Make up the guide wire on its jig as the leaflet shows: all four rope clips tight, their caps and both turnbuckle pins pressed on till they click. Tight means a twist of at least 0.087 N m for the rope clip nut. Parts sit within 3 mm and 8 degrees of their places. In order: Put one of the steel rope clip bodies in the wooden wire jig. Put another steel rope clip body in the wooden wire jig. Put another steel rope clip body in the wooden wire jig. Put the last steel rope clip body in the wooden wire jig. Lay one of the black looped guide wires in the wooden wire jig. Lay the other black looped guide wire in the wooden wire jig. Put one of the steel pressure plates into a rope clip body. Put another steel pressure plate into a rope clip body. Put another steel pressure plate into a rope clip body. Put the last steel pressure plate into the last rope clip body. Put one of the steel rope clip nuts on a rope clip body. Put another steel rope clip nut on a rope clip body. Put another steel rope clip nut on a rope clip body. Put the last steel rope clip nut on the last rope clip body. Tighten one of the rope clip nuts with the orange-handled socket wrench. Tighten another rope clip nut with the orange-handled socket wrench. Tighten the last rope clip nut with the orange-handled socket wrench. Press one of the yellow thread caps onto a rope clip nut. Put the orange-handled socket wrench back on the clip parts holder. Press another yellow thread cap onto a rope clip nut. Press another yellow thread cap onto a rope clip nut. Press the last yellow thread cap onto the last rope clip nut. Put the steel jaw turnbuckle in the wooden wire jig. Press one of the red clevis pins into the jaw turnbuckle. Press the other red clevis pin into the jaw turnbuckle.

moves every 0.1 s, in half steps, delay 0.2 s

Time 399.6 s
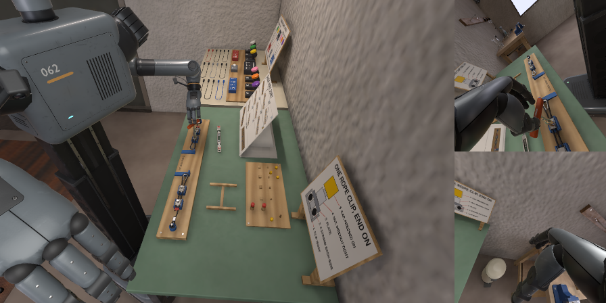C543 R458567273500600500588500452096t517487622i529606623m506607625r482607621e382589272 L460660476500600500473501596029t517476624i526430625m506430625r487460567e375593468

L502524501500438500500e469488453
L503540499501472498500e490490493
L503532499e498494506
Le499496504
L500502500
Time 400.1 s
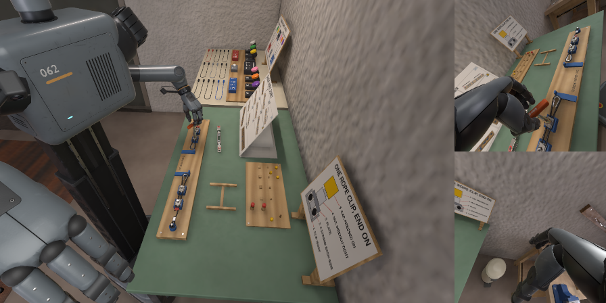C543 R458567273500600500588500452096t517487622i529606623m506607625r482607621e382589272 L460665476501600499425501566029t517476624i526430625m506430625r487460567e369591458

L498500499500500500500
Lt500496500i500503500m500503500
L500500500500502500500t500494500i500505500m500506500
Li499505500
L502500501500506500500t500495500i499505500m500506500
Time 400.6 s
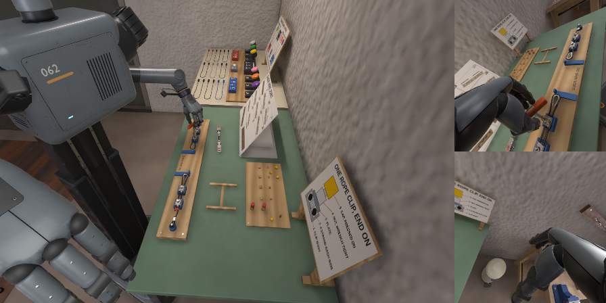C543 R458566273500600500588500452096t517487622i529606623m506607625r482607621e382589272 L460666476501600499425501566026t517474624i525432625m506432625r487460567e369591458

L500500500500510500500t500495500i499505500m500506500
L500500500500518500500t500495500i499506500m500506500
L500498500500524500500t500495500i499506500m500506500
L500500500500532500500t500500499i500500499m500506499
L500500500500536500500t501492497i500504498m500503498
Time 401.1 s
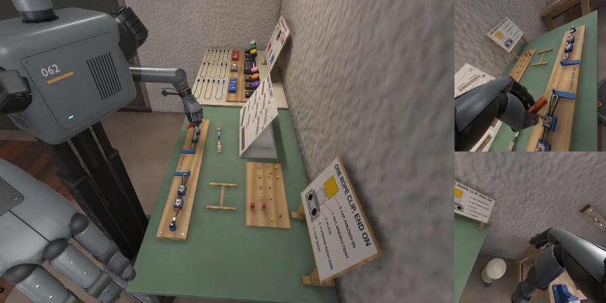C543 R458566273500600500588500452096t517487622i529606623m506607625r482607621e382589272 L460666476501600499433501574012t517468624i525439625m506441625r487460567e370591463

L500502500500538500500t502481493i499509496m500506496r500500497
L500504500500544500500t503471489i499515495m500510494
L500504500500566500500t503471488i499516494m500512494r500500497e544524532
L498502499500584500500r500500497e556542524
L501502498500580500500r500500497
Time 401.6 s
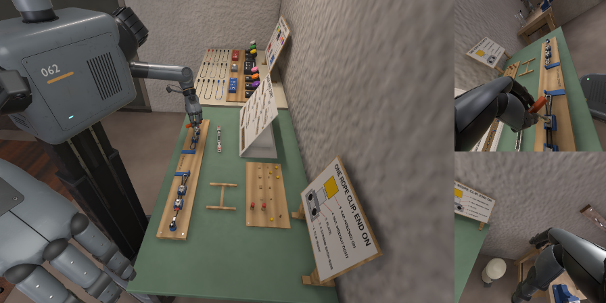C543 R458566274500600500588500452096t517487622i529606623m506607625r482607621e382589272 L460666476501600500465501594008t517466623i525439625m506443624r487460564e378592473

L502502501502566501500r500500497e544504539
L500502500501554503500r500500497
L500502500500544500500
L498502499500530500500r500499497
L498502499500520500500
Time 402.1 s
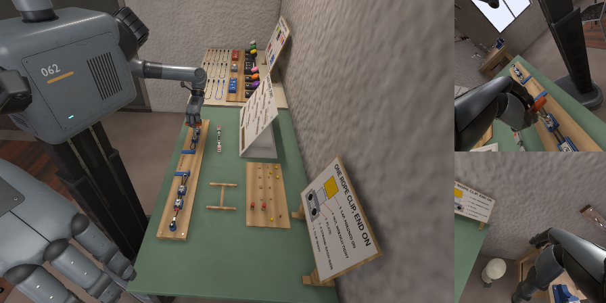C543 R458566274500600500588500452096t517487622i529606623m506607625r482607621e382589272 L460666476501600499528500596008t517465623i525439625m506443624r487460560e389594482

L501502498500514500500
L500502500500512500500r500499499e509488518
L500502500500512500500
L500502500500514500500
L500502500500524500500
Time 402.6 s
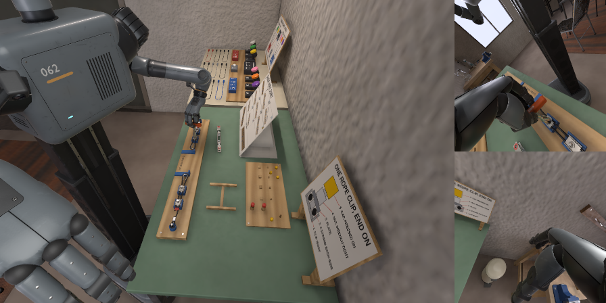C543 R458567274500600500588500452096t517487622i529606623m506607625r482607621e382589272 L460667476501600499544500590008t517466623i525439625m506443624r487458557e392592486

L500502500500532500500
L501502498500528500500
L501502498500518500500
L500502500500514500500
L498502499500514500500
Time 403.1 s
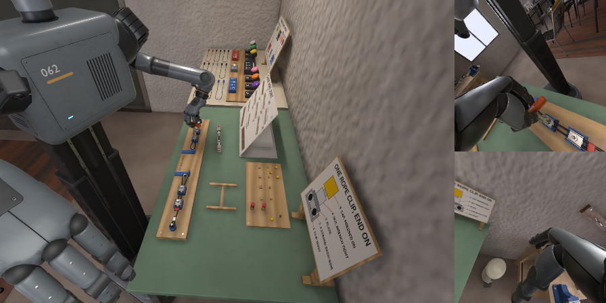C543 R458566274500600500588500452096t517487622i529606623m506607625r482607621e382589272 L460667476501600499563500578008t517466623i525439625m506443624r487458557e396591489

L501502498500514500500
L501502498500514500500
L500502500500522500500
L500502500500532500500
L500502500500528500500
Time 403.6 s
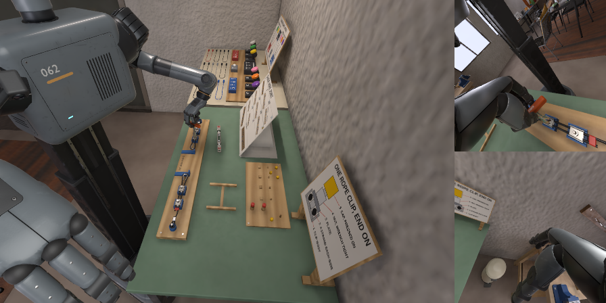C543 R458566274500600500588500452096t517487622i529606623m506607625r482607621e382589272 L460667476500600499573500569008t517466623i525439625m506443624r487458557e398589491

L499500497500520500500
L498500499501514498500
L500502500501512498500
L500502500500514500500
L500502500500516500500t501472488r500499500
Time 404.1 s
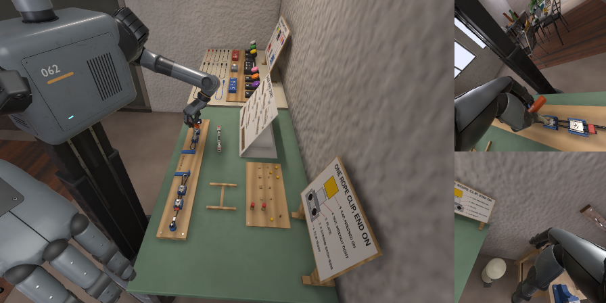C543 R458566274500600500588500452096t517487622i529606623m506607625r482607621e382589272 L460667476501600500585500553008t518466623i525439625m506443624r487458557e401588494

L500502500500524500500
L500500500500534500500
L500500500500538500500
L501502498500540500500e534466528
L501500498500540500500
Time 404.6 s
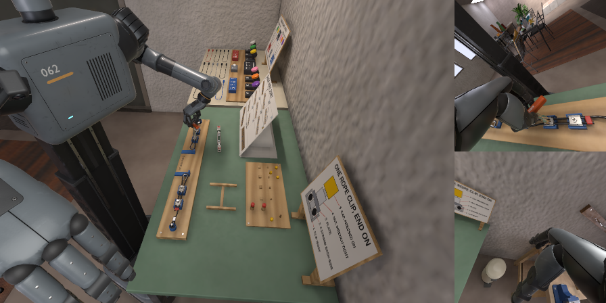C543 R458566274500600500588500452096t517487622i529606623m506607625r482607621e382589272 L460667476501600499595500532008t518466623i525439625m506443624r486457557e405585497

L500500500500540500500
L500500500500540500500
L500500500500540500500
L500500500501540498500e526474515
L500500500501540498500
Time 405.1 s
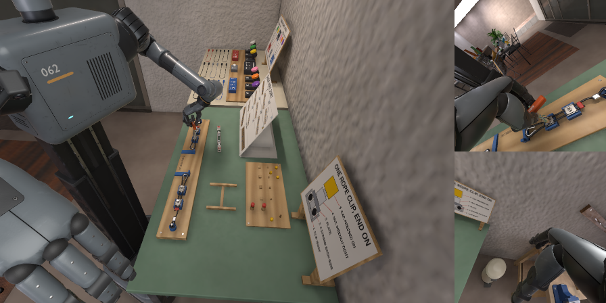C543 R458566274500600500588500452096t517487622i529606623m506607625r482607621e382589272 L460667476500600499600500497008t518466623i525439625m506443624r486457557e413579502

L500500500500540500500
L500500500500540500500
L502500501500540500500e533468512
L502500501500540500500e548454515
L502502501500540500500t499473488i499518493m500510495
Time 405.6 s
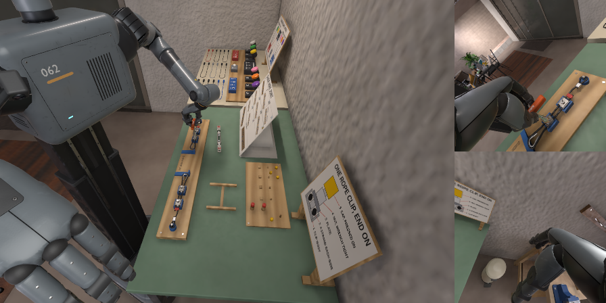C543 R458566274500600500588500452096t517487622i529606623m506607625r482607621e382589272 L460667476501600500592499461008t518466623i525438625m506444624r486457557e420572505

L500500500500540500500
L500500500500540500500
L502500501500538500500e530470506
L502500501498524499500
hold
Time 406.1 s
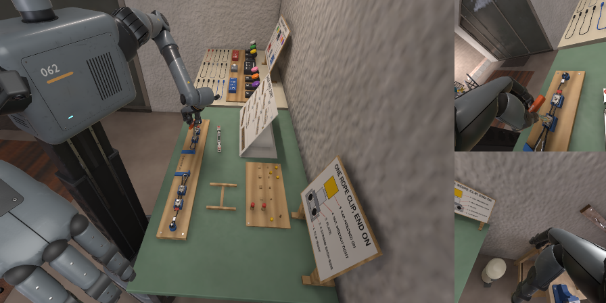C543 R458566274500600500588500452096t517487622i529606623m506607625r482607621e382589272 L460667476500600500572500431008t519466623i525438625m506444624r486457557e430563507

hold
L500500500500502500500
Lt498479492i499514495m500507496
Lt499493498i500505499m500502499
Lt500501500i500499500m500499500
Lt500501500i500499500m500499500
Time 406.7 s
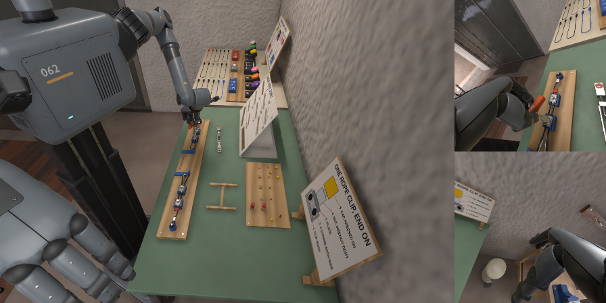C543 R458566274500600500588500452096t517487622i529606623m506607625r482607621e382589272 L460667476500600499568499426009t519466623i525438625m506444624r486457557e430562507

Lt499501500i500498500m500498500
Lt499502500i500498500m500497500
Lt499505499i500495499m500492500r500501501
Lt498506499r500501505
Lt498504500r500503507
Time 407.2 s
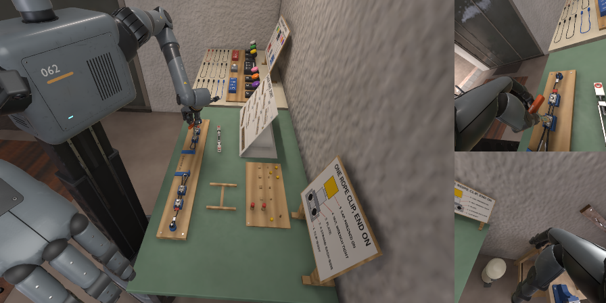C543 R458566274500600500588500452096t517487622i529606623m506607625r482607621e382589272 L460667476500600499567499426017t519470624i525434625m506440624r486457557e431562507

Lt499501500i500501500m500497500r500502507
Lr500501505
Lt500499500i500502500r500500503
hold
Li500501500
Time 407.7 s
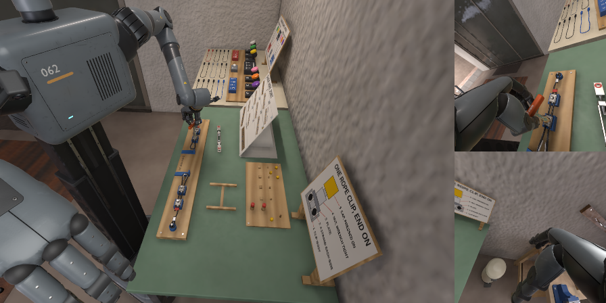C543 R458566274500600500588500452096t517487622i529606623m506607625r482607621e382589272 L460667476500600499567499426024t517473623i525433624m506433624r487460566e431562507

L500498500
hold
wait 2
L500500500500490500500t500501500i500499500m500499500
L500500500500478500500
L499500502500470500500
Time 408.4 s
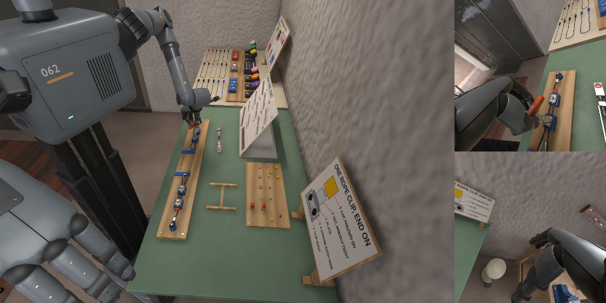C543 R458566274500600500588500452096t517487622i529606623m506607625r482607621e382589272 L460666476501600499569499428023t517473623i525433624m506433624r487460566e430562507

L499500502500464500500
L499502502499462502500
L500502500499464502500
L500502500499478502500
hold
